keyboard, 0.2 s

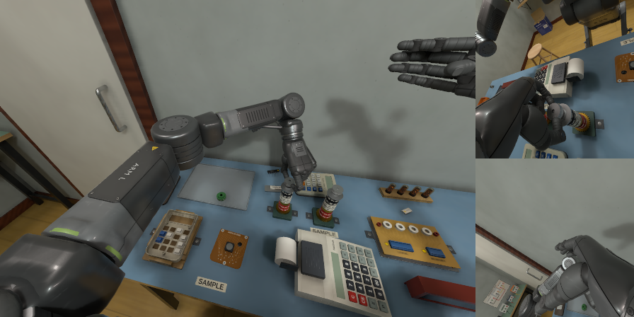R 262 64 283, -99 3 17, 17 1 99, 96, tips 15 -12 123, 21 106 124, 4 106 125, -13 107 122, -28 104 102. L 148 419 363, 0 100 0, -29 0 96, 14, tips 17 -27 106, 17 -66 108, 6 -45 63, -10 -43 56, -22 -42 51. Camera 568, -2 65 76, 100 2 0

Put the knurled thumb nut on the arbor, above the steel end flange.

L> d1 e23 x14
